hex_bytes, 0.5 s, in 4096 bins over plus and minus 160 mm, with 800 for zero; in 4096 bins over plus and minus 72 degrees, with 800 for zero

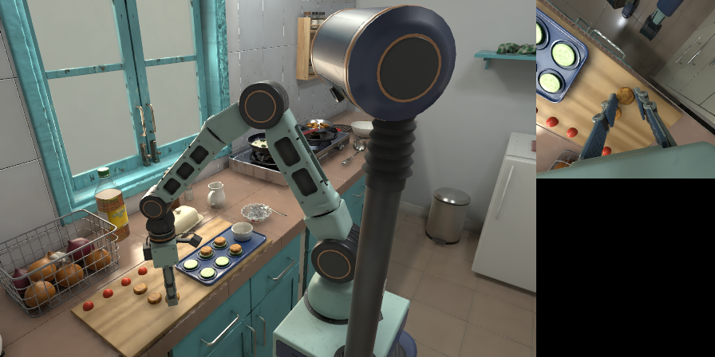R -263 682 734, 0 100 0, 31 0 -95, 38. Base. Camera 750, 0 42 91, 100 0 0

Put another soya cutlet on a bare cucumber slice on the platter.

BFD483793800800800BA6800800800
